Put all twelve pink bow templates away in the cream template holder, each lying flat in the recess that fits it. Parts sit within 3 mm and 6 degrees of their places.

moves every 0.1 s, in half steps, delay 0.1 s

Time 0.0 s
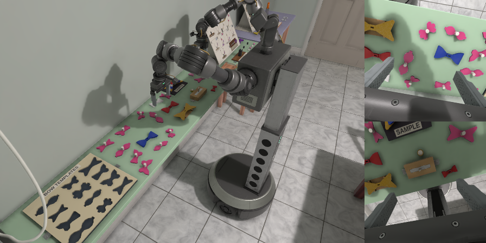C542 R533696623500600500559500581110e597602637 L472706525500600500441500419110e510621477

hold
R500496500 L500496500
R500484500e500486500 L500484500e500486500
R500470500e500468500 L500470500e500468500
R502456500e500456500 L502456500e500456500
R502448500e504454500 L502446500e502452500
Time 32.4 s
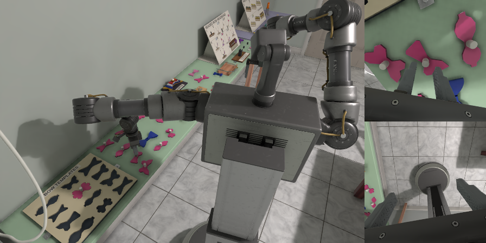C542 R595665511500600500595500469110e627571455 L437752473500600500464500593032e411647430

L500508502
L498518500
L500528500
L500534500
L500530500e499516510
L500520500
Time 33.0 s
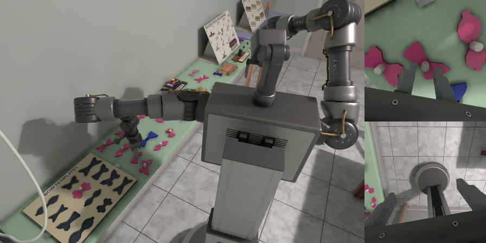C542 R595665511500600500595500469110e627571455 L437758473501600500464500593032e411648433

L500510500
hold
hold
L502500500500500500468
hold
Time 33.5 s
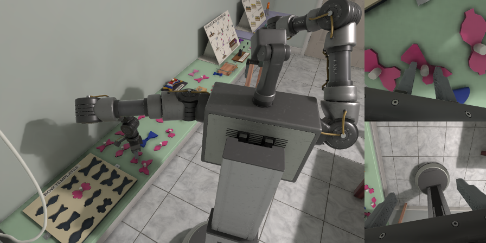C542 R595665511500600500595500469110e627571455 L437761473500600500464500593032e411650434

hold
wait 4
L500500500
hold
hold
L500484500
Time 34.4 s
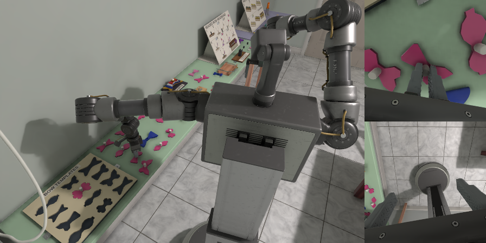C542 R595665511500600500595500469110e627571455 L437761473500600500464500593013e411650434

L500466500
L496440496500502500500
L489422491500506500500
L473420479500510500500e510468435
L454432467500514500500
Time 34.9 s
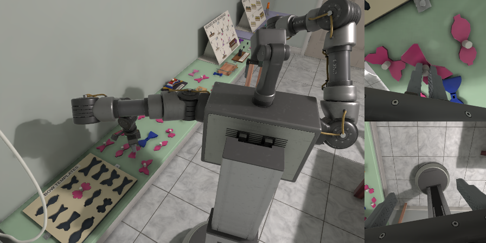C542 R595665511500600500595500469110e627571455 L434745471500600500468500595013e412643424

L433452452500518500500
L417472441500520500500
L410490437500520500500
L408498437500520500500e521488447
L410504437500518502500e518496457
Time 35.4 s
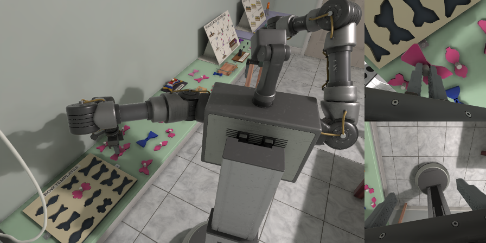C542 R595665511500600500595500469110e627571455 L415738458501600500483501599013e416637408

L415512441500518502500e512500469
L425528446500516502500
L442540459500514500500
L467542476500510500500
L486536493500506502500
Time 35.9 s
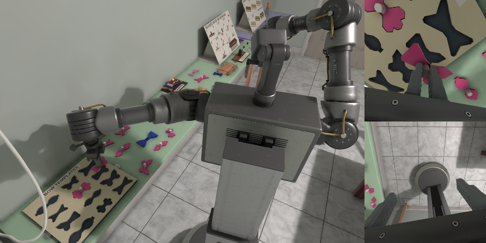C542 R595665511500600500595500469110e627571455 L395746445501600500498500600013e418640402

L498522498500504502500
L502506500
hold
hold
hold
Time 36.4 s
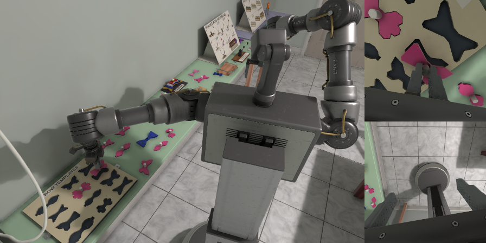C542 R595665511500600500595500469110e627571455 L395749445500600500500500600013e418641403

hold
L500520500
L500538498
L500538498
L500524500
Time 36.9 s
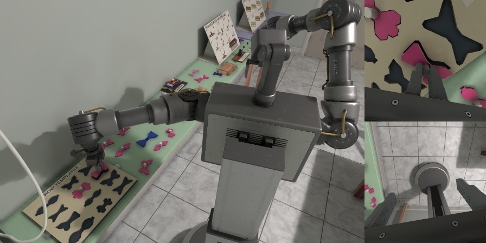C542 R595665511500600500595500469110e627571455 L395755445501600500500500600013e417645404

L500516500
L500512500
L502510500
L502510500
Le500510498
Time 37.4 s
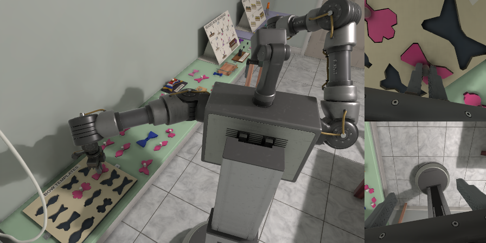C542 R595665511500600500595500469110e627571455 L395758445501600500500500600013e417647405

hold
hold
L500500500500498500519
hold
hold
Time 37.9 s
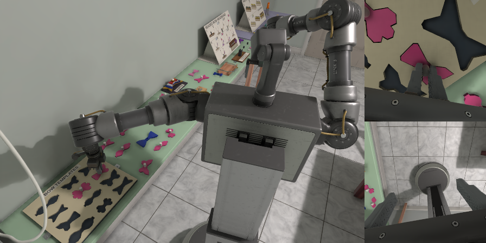C542 R595665511500600500595500469110e627571455 L395758445500600500499500600015e417648404

hold
L500496498
L500484500500502500500
L502466502
L504446508500500500500
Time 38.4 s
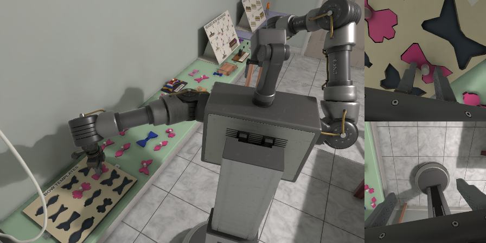C542 R594665511500600500595500469110e627571455 L395755445500600500500500600032e417646404

L507432520500498502500
L515436545
L522450571500498502500e490482531
L529472593500496504500e481502555
L530490602498496504500e476510569
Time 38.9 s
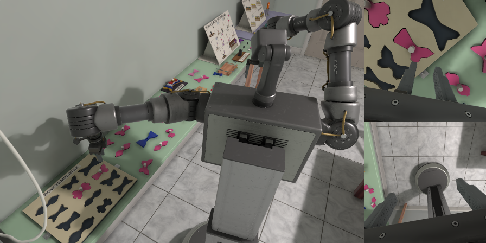C542 R595665511500600500595500469110e627571455 L399742456498600500498500600032e417638407

L532498606498496504500e475514586
L534500606500496504500e479514589
L534500604500496504500e483516593
L534498604500496504500e487518595
L532498604500496504500e493520597
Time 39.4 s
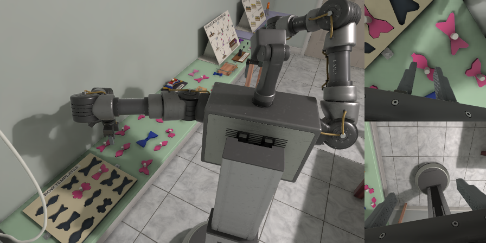C542 R595665511500600500595500469110e627571455 L408741484495600499494500600032e411642429

L532500606500496504500
L532502604498496506500
L534500606
L534500606500496504500
L532498602500496506500
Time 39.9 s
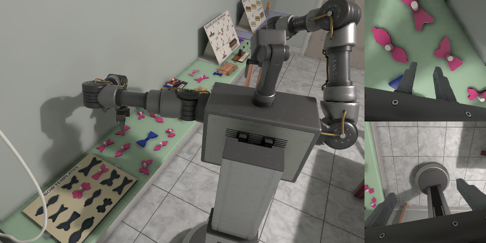C542 R594665511500600500595500469110e627571454 L417741512491600499491500600032e412647456

L532498602500496506500
L534498606500496506500
L532500604500496504500
L532502604500496504500e552510601
L532506604500496506500e564510607
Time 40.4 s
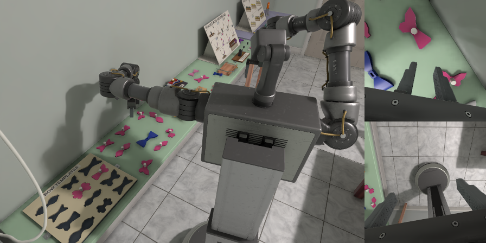C542 R595665511500600500595500469110e627571454 L426741539487599498487500599032e422652482

L532510602500498506500
L529530583498498504500
L522544565500498504500
L510548535
L503540514
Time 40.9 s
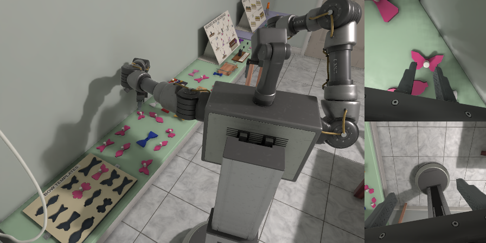C542 R595665511500600500595500469110e627571455 L433748561483599497484500599032e440657506

L498522500
L500506498
hold
hold
L500500500
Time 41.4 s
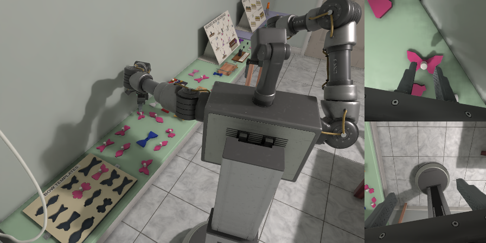C542 R595665511500600500595500469110e627571455 L433752562483599497484500599032e443660508

hold
L500504498
L500512498
L500522498
L502530500
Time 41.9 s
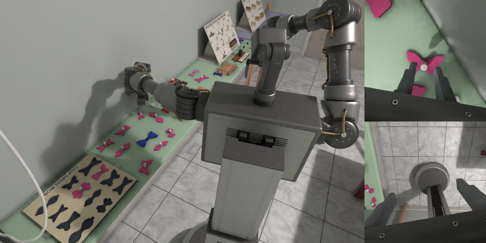C542 R595665511500600500595500469110e627571455 L433755561483599497484500599032e443661508

L502532500
L500526500
L498514498
hold
L502500500
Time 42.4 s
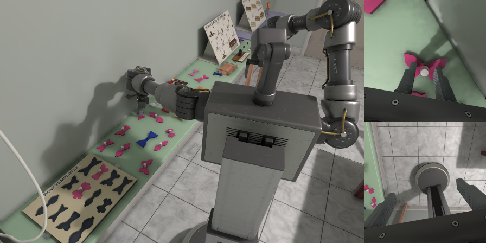C542 R595665511500600500595500469110e627571455 L433760561483599497484500599032e445664509

L502500500500500500468
hold
L500500500
hold
hold
